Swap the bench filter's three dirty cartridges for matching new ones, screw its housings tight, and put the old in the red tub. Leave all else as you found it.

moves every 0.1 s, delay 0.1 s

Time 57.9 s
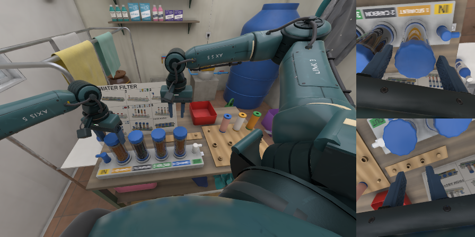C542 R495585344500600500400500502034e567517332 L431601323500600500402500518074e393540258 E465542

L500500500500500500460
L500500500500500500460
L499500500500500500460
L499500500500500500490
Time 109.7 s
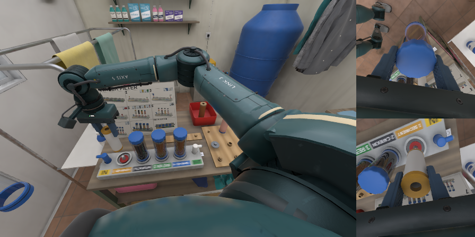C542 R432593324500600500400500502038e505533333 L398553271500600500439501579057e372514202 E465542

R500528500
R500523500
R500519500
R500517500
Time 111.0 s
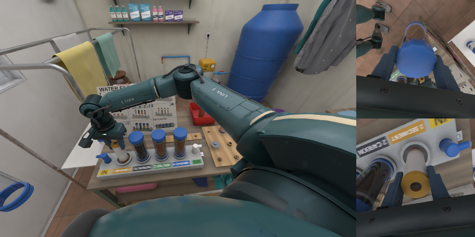C542 R432612325500600500400500502040e504542333 L398553271500600500439500579057e372514203 E465542

hold
hold
hold
R500491500
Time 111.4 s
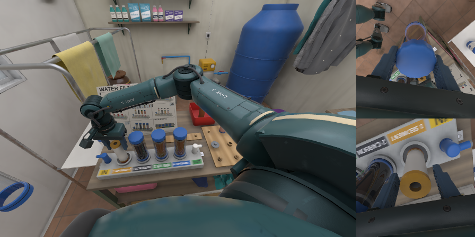C542 R432613325500600500400500502057e504542333 L398553271500600500439501579057e372514202 E465542

R500476500
R502461500
R506451501
R515454503
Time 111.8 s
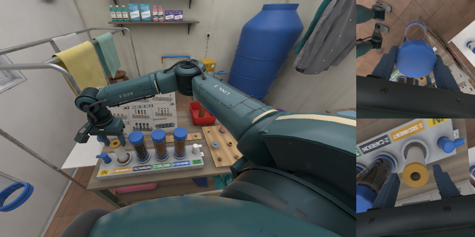C542 R432604325500600500400500502057e505538333 L398553271500600500439501579057e373514202 E465542

R526466505
R538481507
R548492509
R554499510
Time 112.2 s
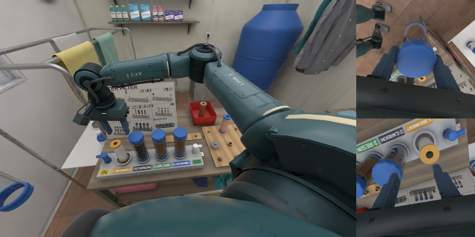C542 R443589326499600500400499502057e516530337 L398553271500600500439501579057e373514202 E465542

R556502511e554497508
R556502511500500499478
R556501510
R556501510
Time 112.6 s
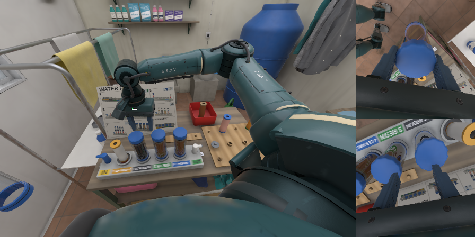C542 R462589330499600500400499502055e539529340 L398553271500600500439501579057e372514202 E465542

R555501510
R556501511
R555501511
R555501511499500500500
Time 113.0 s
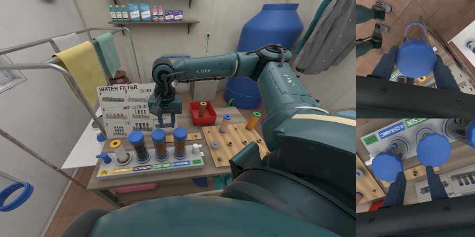C542 R489589334499600501400499502035e563532337 L398553271500600500439501579057e373514202 E465542

R556501511
R555503511
R555506511
R554511511
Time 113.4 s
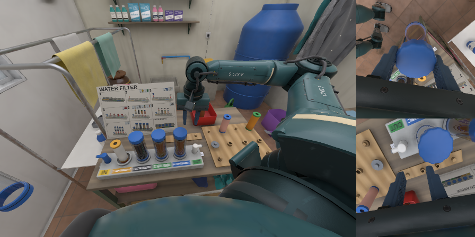C542 R512590338499600500400499502035e586537326 L398553271500600500439501579057e372514202 E465542

R552516510
R548524509
R543533508
R535541507501500500500
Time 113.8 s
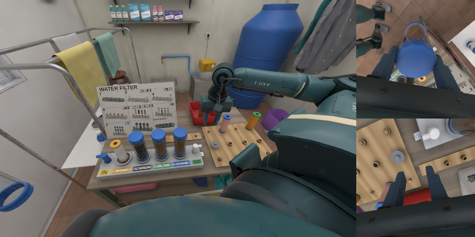C542 R535596342500600500400500502035e602543310 L398553271500600500439501579057e372514202 E465542

R526548506
R516546503e503504495 Le500500501
R508540501
R503526501
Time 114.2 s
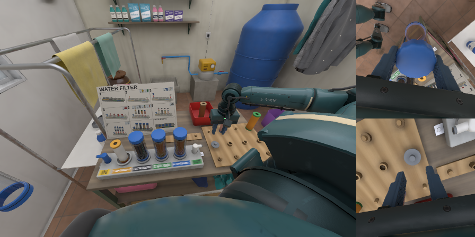C542 R547615344500600500400500502035e606545303 L398553271500600500439500579057e372514202 E465542

R501512500
hold
hold
hold
R500500500
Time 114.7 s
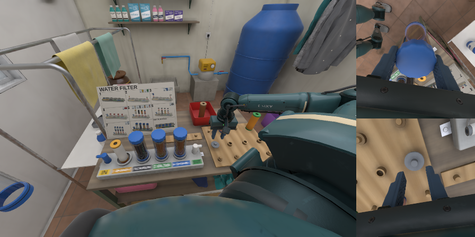C542 R547622344500600500400500502035e606545304 L398553271500600500439501579057e372514202 E465542

R501506500
R502517500
R502525500
R501526500
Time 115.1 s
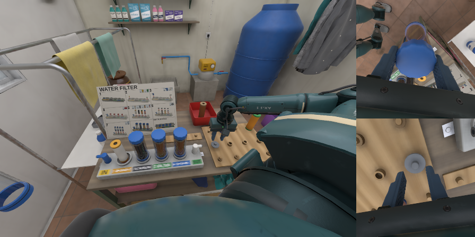C542 R548627344500600500400500502035e605545305 L398553271500600500439500579057e372514202 E465542

R501522500
R501516500
R500509500
hold
